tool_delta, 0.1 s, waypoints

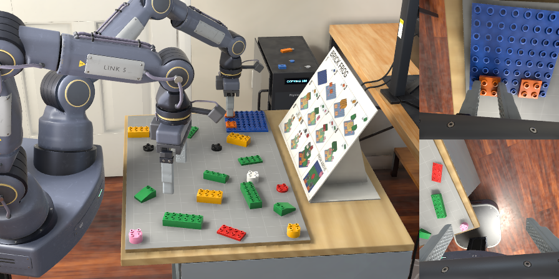R -64 743 1194, 0 100 0, -17 0 -99, 110. L 70 991 1960, 0 100 0, 5 0 -100, 25. Base. Camera 1031, 0 49 87, 100 -1 0

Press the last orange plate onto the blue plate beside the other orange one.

R500500500500500500500 L500500505500500499475 B500500500
